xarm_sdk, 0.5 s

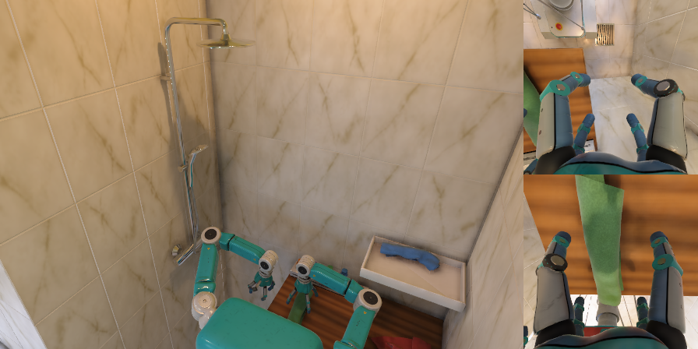R 411 -17 89, 0 1 -100, -70 -71 -1, 126, tips 0 -73 123, 73 0 123, 0 73 124, -73 0 123. L 338 169 118, 1 20 -98, -70 70 14, 77, tips 0 45 123, 45 0 123, 0 -45 123, -45 0 123. Base. Camera -615 -357 1357, 77 42 -49, 47 -88 0
right.set_servo_cartesian([411.0, -17.2, 88.9, -179.4, 0.5, -44.8])
right.set_gripper_position(850)
right.move_thumb(0.0, -73.1, 122.8)
right.move_index(73.0, 0.0, 123.3)
right.move_middle(0.0, 73.2, 123.6)
right.move_ring(-73.0, 0.0, 123.4)
left.set_servo_cartesian([338.2, 169.4, 118.0, 171.9, 8.4, -136.3])
left.set_gripper_position(518)
left.move_thumb(0.0, 45.2, 123.0)
left.move_index(44.7, 0.0, 123.1)
left.move_middle(0.0, -45.0, 122.9)
left.move_ring(-44.9, 0.0, 123.2)
base.move(0.0, 0.0, 0.0)

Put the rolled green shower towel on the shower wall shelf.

right.set_servo_cartesian([407.5, -10.3, 63.6, -179.3, 0.4, -42.1])
right.move_thumb(0.0, -73.0, 122.8)
right.move_index(72.9, 0.0, 123.4)
right.move_middle(0.0, 73.1, 123.6)
right.move_ring(-72.9, 0.0, 123.4)
left.set_servo_cartesian([338.1, 169.2, 118.0, 171.9, 8.5, -136.3])
left.set_gripper_position(517)
left.move_thumb(0.0, 45.4, 123.0)
left.move_index(44.8, 0.0, 122.8)
left.move_middle(0.0, -44.7, 122.9)
left.move_ring(-45.4, 0.0, 123.2)
